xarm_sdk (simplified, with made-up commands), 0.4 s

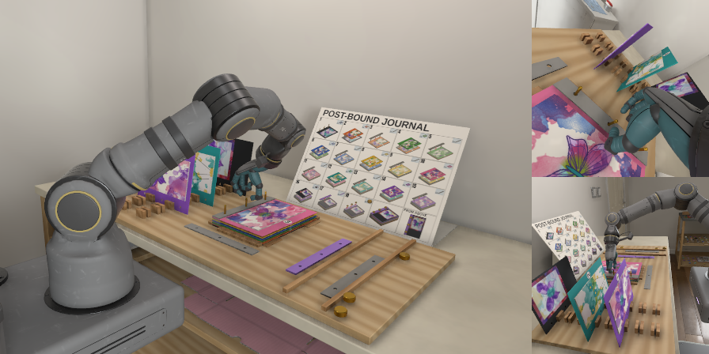R 513 66 890, -2 0 -100, 2 100 0, 18, tips 13 18 91, 14 60 91, 5 37 62. Base. Camera -279 -631 1254, 75 60 -28, 64 -77 5
arm.set_servo_cartesian([512.7, 65.8, 889.8, -179.9, -0.9, 178.7])
arm.set_gripper_position(188)
arm.move_thumb(13.4, 18.0, 90.9)
arm.move_index(13.9, 60.1, 91.1)
arm.move_middle(4.9, 36.8, 61.9)
base.move(0.0, 0.0, 0.0)

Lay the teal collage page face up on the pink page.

arm.set_servo_cartesian([512.7, 65.9, 943.2, -179.9, -1.0, 178.7])
arm.set_gripper_position(189)
arm.move_thumb(13.0, 17.9, 91.4)
arm.move_index(13.6, 60.2, 91.0)
arm.move_middle(5.0, 36.7, 61.7)
